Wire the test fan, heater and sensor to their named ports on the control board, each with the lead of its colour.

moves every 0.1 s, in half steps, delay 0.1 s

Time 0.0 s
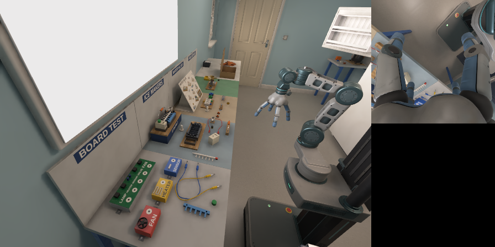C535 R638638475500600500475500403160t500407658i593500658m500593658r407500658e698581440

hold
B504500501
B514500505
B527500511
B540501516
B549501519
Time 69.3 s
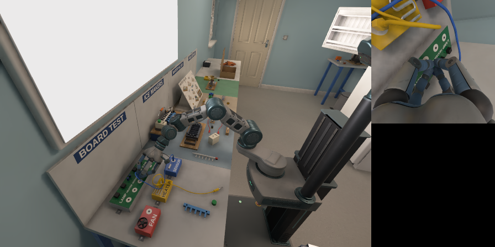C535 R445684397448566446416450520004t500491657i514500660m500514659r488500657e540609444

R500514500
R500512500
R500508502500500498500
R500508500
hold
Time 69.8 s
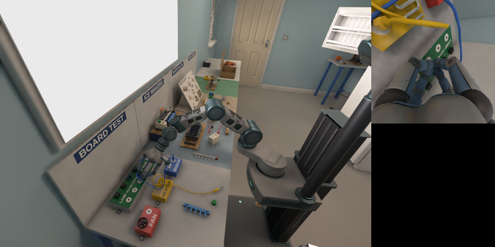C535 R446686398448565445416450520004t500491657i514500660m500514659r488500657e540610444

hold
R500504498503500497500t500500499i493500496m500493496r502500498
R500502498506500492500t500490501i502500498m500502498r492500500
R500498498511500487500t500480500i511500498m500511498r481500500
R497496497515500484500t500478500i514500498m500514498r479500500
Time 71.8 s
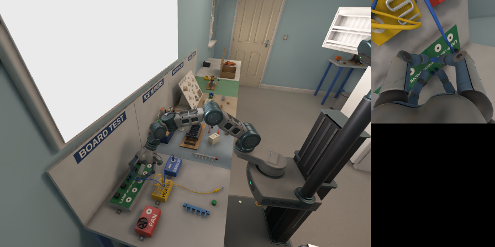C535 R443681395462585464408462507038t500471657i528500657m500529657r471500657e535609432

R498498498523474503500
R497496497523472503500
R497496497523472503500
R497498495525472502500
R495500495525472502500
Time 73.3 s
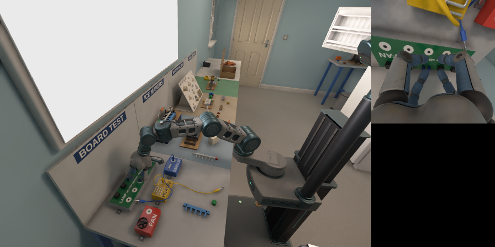C535 R440681393470595492429472436038t500472657i528500657m500529657r471500657e530614415

hold
hold
hold
R516482498500506492500t500505500i495500500m500496500r504500500
R534462498498516484500
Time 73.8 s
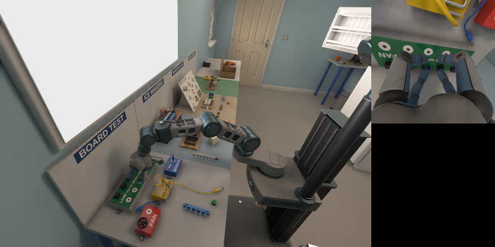C535 R441680392471595492428473436038t500472657i528500657m500529657r471500657e530613415

R550442495499524478500m500496500r504500500
R560434495502528473500t500503499i496500499m500496499r504500499e501490479
R564436492504528472500t500510496i486500494m500486494r514500494
R560444494504528472500t500500501i500500501m500499500r501500500e497502476
R564448494504528472500t500497502i503500502m500502502e500494473
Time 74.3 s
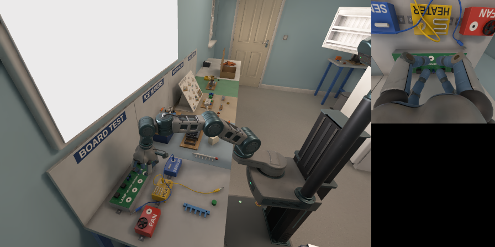C535 R454666391488599497413488452023t500479656i520500656m500521656r479500656e531610411

R578452492505530470500t500495502i507500503r494500503e512474473
R596454488509534467500
R606464488513536466500
R608478490515536466500
R612494489517536465500
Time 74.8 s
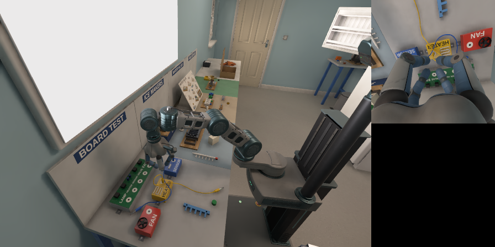C535 R480653389518598504403518483027t500477657i523500658m500523658r477500657e537601405

R612510489519536467500
R610526489522534468500
R604540489522534468500
R598558490523534468500
R590572492528532469500
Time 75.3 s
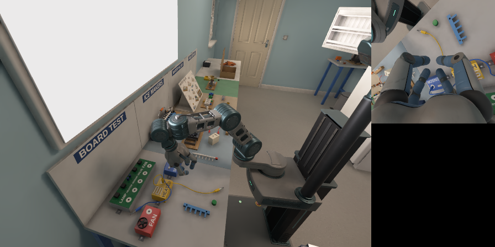C535 R506658386544589510411542516027t500477657i523500658m500523658r477500657e545595403

R580582492530530469500e480530459
R572588494530528471500
R559588499529524475500
R547580500526518478500
R535564500517512486500
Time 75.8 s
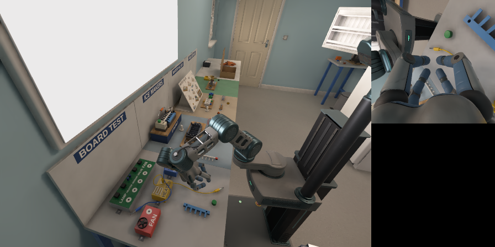C535 R529681385571569516435554553027t500477657i523500658m500523658r477500657e538608389

R523544503509506494500
R511522502
R502506502
hold
hold
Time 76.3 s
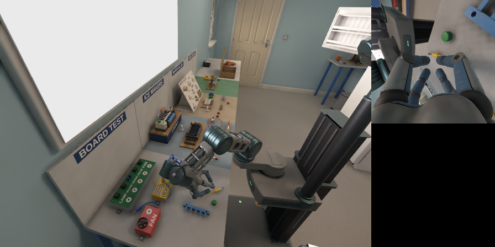C535 R533689385575564517440554559027t500477657i523500658m500523658r477500657e535613387

hold
R499500494500492500500
R498500490500484500500
R498500492500486500500
hold
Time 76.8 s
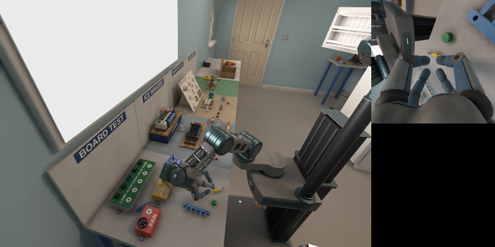C535 R533689384573564522436554554027t500477657i523500658m500523658r477500657e536613385

hold
hold
hold
R522506505
R541516509e512524508
R547522510e518532516
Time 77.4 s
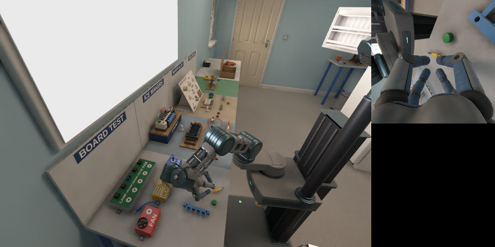C535 R536690384573565523435554554027t500477657i523500658m500523658r477500657e538615385

R543526511502500498500e521536522
R533526509e519532522
R524524507e517528519
R515518505e514522517
R511514502
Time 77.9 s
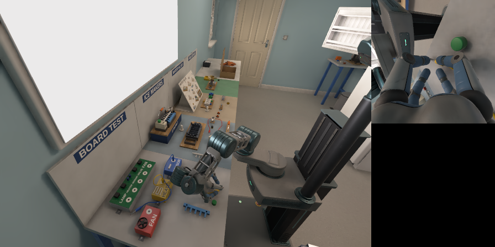C535 R545696387573564524435554554027t500477657i523500658m500523658r477500657e543623390

R506508501
hold
hold
hold
R498502500t500505500i495500500m500495500r504500500
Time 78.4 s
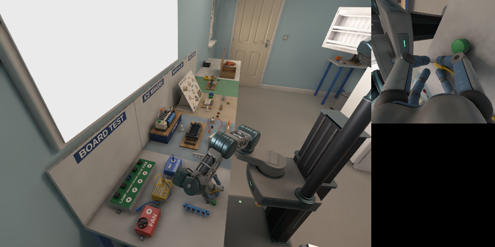C535 R546698387573564523436554554027t500477657i523500658m500523658r477500657e543624390

R498506500
R500506500t500505500i495500500m500494500r505500500e507508511
R500506502t500505500i501500500m500500499r505500500e507506513
Rt500505500i501500500m500501500r505500500
Rt500505500r505500500
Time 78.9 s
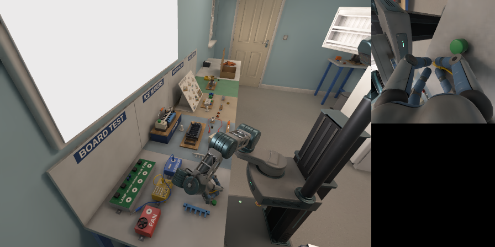C535 R546698387573564523436554554016t500484658i519500657m500519657r482500657e544625392

Rt500505500r505500500
Rt500505500r505500500
Rt500505500r505500500
Rt500506500r505500500
Rt500505499r506500499
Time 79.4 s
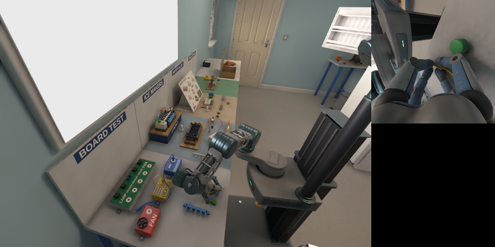C535 R546698387573564523436554554010t500490658i519500657m500519657r488500658e544625392

Rt500503498i499500500m500499500r504500498
R500502502t500505496i496500498m500496498r507500496
R500500502t500505497
R500498500
R500494500t500504498r505500497e506496509
R500492500e509498512
R500490502
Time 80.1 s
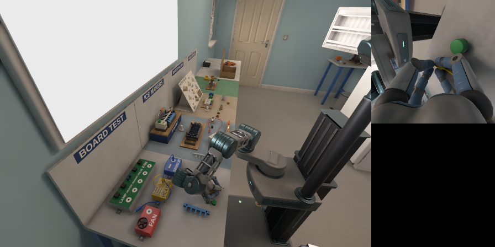C535 R546698387573564524436554554009t500491658i519500657m500519657r489500658e545624392

R500486500t500503498r505500497
R500480500
R500472500
R500468500t500503498r504500497
R500478500
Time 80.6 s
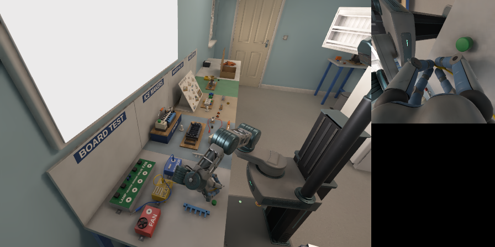C535 R546693387573564523436554554009t500491658i519500657m500519657r488500658e546620394

hold
Rr504500498
Rt500502498
hold
hold
Rt500502499r503500498
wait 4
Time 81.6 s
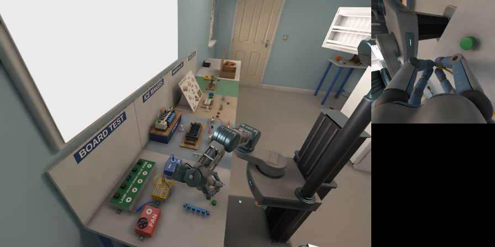C535 R546690387573564523436554554010t500490656i519500657m500519657r488500656e546618394

hold
hold
Rt500502499
hold
hold
hold
Rr503500498
hold
Rt500501499
Rr502500499
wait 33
Rt500501499
hold
hold
hold
hold
hold
hold
hold
hold
hold
hold
hold
hold
hold
hold
hold
Rr501500499
hold
hold
Rr502500499
hold
hold
hold
hold
hold
hold
hold
hold
hold
hold
hold
hold
hold
hold
hold
hold
hold
Rr503500499
hold
hold
hold
hold
R494470499498502509500
R485440499496502519500
R471424498496502528500
R452422498497502531500
R436426496496504536500r502500499
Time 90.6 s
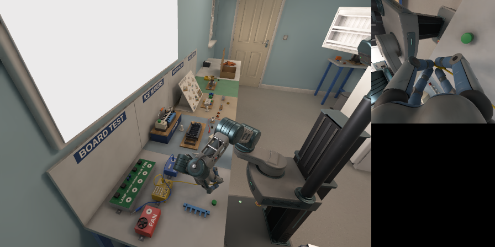C535 R541678387563575520429545554010t500490656i519500657m500519657r488500656e552603400

R425432496494504538500
R417440496494504538500e517456523
R411448496494506536500
R406456495494506536500
R403464495492504539500
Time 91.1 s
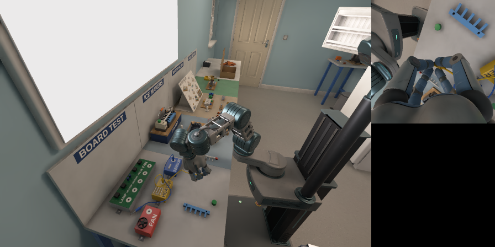C535 R518662386535593513420522556010t500490656i519500657m500519657r488500656e555592404

R400470494492504539500
R399474498492506539500
R398482494492506539500
R398488494490504539500
R397494497490504539500
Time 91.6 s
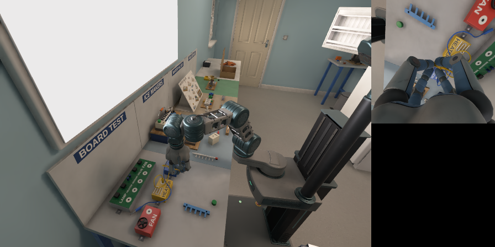C535 R491655384501600506419498559010t500490656i519500657m500519657r488500656e551596406

R397500497490506537500
R398508494488506538500
R398516494488504540500
R401528498488504540500
R406542495488504538500e483610522
